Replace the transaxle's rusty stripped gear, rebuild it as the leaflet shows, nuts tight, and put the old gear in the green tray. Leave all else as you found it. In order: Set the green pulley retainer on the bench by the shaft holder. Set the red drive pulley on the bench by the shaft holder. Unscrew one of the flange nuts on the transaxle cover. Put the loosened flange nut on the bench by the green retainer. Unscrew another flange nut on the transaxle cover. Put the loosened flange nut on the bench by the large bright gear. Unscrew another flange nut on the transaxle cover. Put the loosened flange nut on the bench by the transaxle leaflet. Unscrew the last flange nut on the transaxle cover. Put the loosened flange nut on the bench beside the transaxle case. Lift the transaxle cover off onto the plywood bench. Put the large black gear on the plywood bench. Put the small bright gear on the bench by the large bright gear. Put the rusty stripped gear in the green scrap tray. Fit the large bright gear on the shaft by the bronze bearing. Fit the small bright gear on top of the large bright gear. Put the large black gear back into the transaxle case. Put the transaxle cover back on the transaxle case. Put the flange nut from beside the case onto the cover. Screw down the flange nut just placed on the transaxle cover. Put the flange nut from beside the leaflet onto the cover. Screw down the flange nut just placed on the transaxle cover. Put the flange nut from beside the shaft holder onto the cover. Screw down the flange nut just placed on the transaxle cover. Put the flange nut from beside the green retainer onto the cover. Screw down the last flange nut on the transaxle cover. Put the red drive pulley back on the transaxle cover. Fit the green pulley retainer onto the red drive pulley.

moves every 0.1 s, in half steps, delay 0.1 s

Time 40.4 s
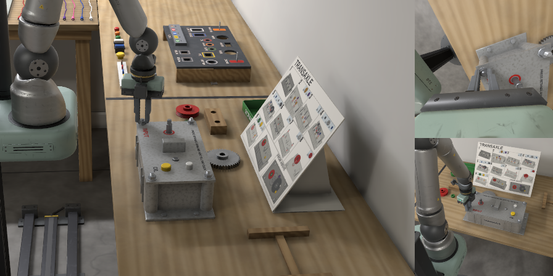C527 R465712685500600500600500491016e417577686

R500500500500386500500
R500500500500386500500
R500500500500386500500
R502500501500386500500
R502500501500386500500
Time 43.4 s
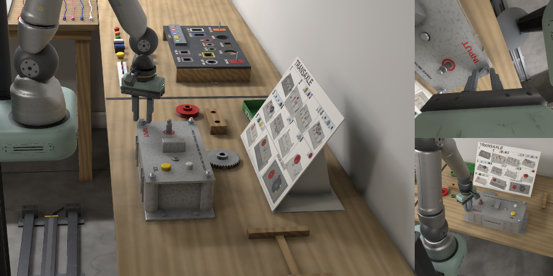C527 R465712685500600500406500534027e417577681

R500500500500614500500
R500500500500614500500
R500500500500614500500
R500500500500614500500
R500500500502614500500
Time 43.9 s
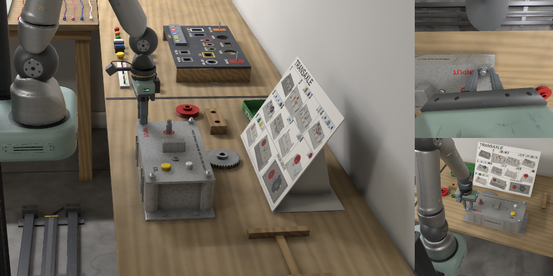C527 R465712685500600500487500599027e417577683

R500500500502612500500
R500500500500612500500
R500500500500614500500
R500500500500614500500
R500500500500614500500
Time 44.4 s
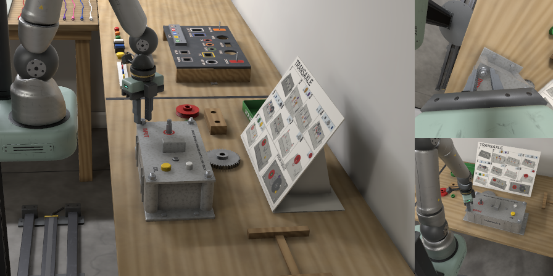C527 R465712685500600500582500557027e416577685

R500500500500612500500
R500500500500612500500
R500500500500614500500
R500500500500614500500
R500500500500614500500
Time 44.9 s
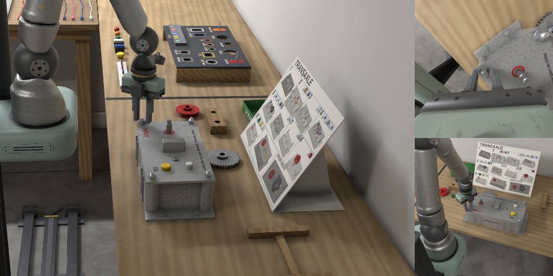C527 R465712685500600499589500454027e417577687

R500500500500588500500
R500500500500540500500
hold
hold
R500500500500500498473
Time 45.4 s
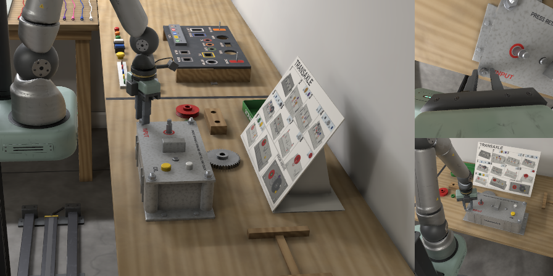C527 R465712685499600500555500416027e417577688

hold
hold
hold
R498500500500490502500
R498500500500450502500
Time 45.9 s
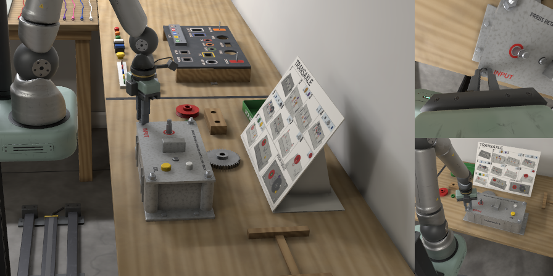C527 R465712685500600500555500417016e416577688

R498500500500408500500
R500500500500388500500
R500500500500384500500
R500500500500384500500
R500500500500384500500
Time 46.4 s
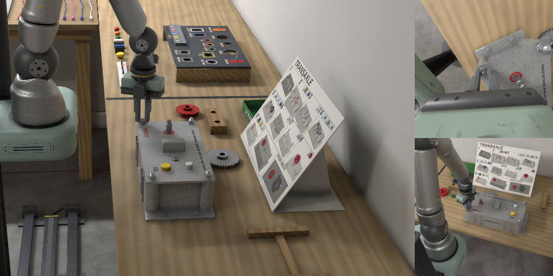C527 R465712685500600500600500493016e416577686

R500500500500384500500
R502500500498384500500
R502500500498384500500
R502500500500384500500
R502500500500384500500
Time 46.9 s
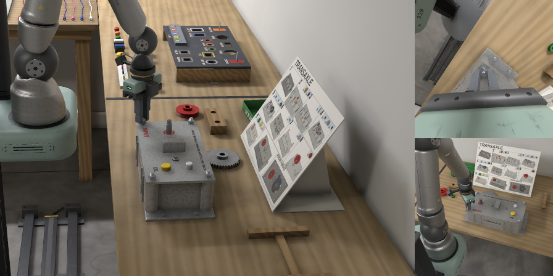C527 R465712685500600500550500587016e416577684

R502500501500384500500
R502500501500386500500
R502500501500384498500
R502500501500384498500
R502500501500384500500
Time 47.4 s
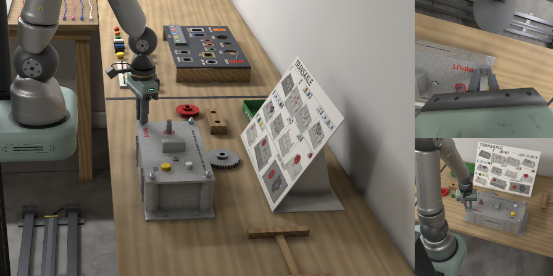C527 R465711685500600500445500583016e416576682

R503500503500384500500
R503500503500384498500
R501500504500384498500
R501500504500384498500
R501500504500384500500
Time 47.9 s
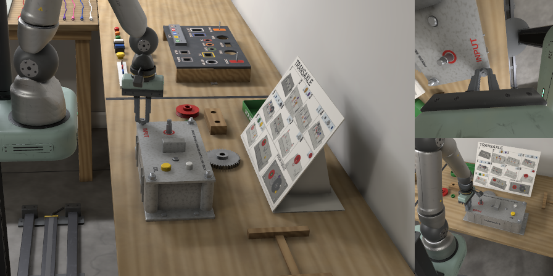C527 R465711685500600500401500487016e416577680

R501500504500384500500
R499500504500384500500
R499500502500392500500
R499496502502434500500
R499492502502476500500
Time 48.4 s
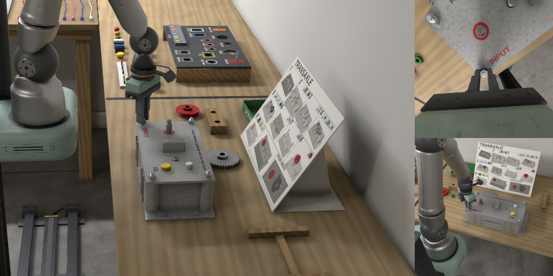C527 R465711685500600500460500408016e417577679

R499494502
hold
hold
R499482502500522500500
R500468502500540500500
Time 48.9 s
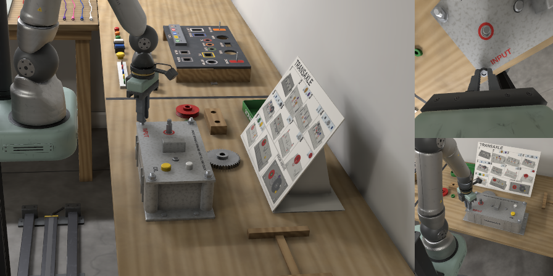C527 R465710685500600500463500407016e415576679

R509472510500546500500
R521484519500550502500
R535504530500564502500
R541522541500576500500
R546532544500582498500
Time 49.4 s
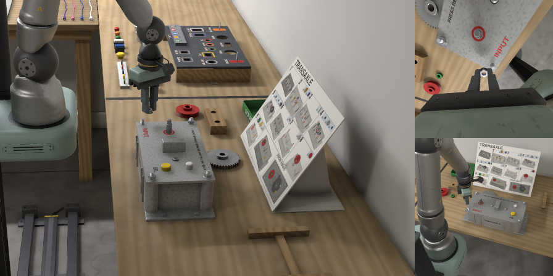C527 R471706690499600500421500439016e414576680

R544534543502584500500
R544536543502586500500
R546538542500586500500
R544540543500586500500
R541540541500586498500
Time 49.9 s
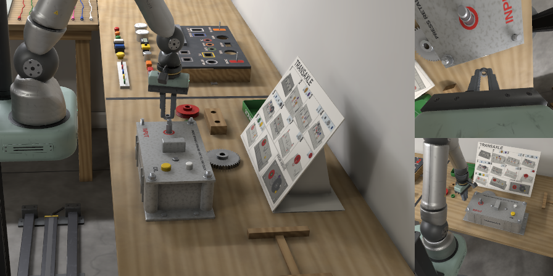C527 R483716703500600500401499515016e433582685

R541540541500584498500
R543540541502584500500
R540544537502586500500
R536548534500584500500
R525544527500570500500
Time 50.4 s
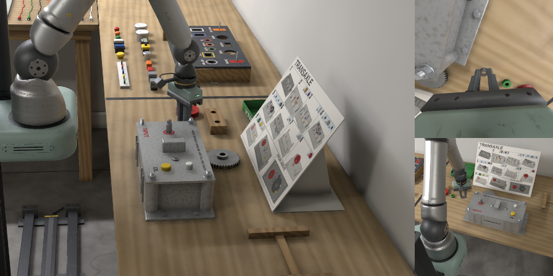C527 R495728713500600500444500583016e447592699

R516538515500554500500
R508528506500542500500
R502518501500530498500
R500510500500516498500
R498508500500504500515
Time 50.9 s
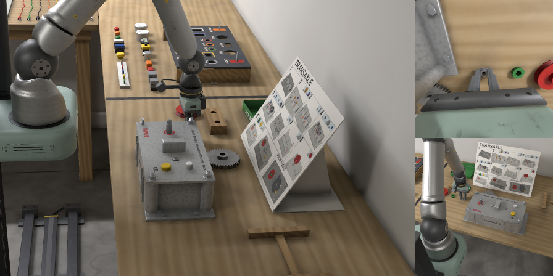C527 R498737717501600500484500599016e453599708

hold
hold
hold
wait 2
R500484500500520500500
R500468500500542500500
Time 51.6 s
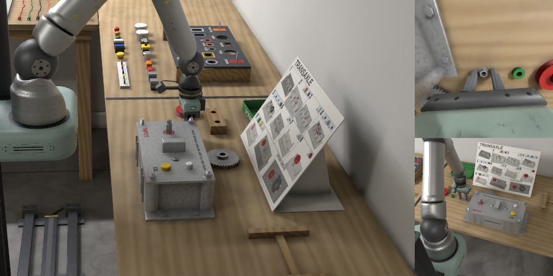C527 R498737717500600500486500599031e454600708

R500456498500556500500
R501448498500564500500
R500442494500570500500
R499440490500576500500
R500442484500578500500
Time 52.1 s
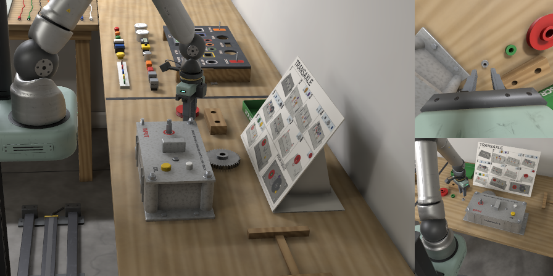C527 R498723716500600500545500590031e444593711

R500444477500578500500
R502450467500578500500
R504460458500578500500
R504472450500578500500
R504484441500576500500
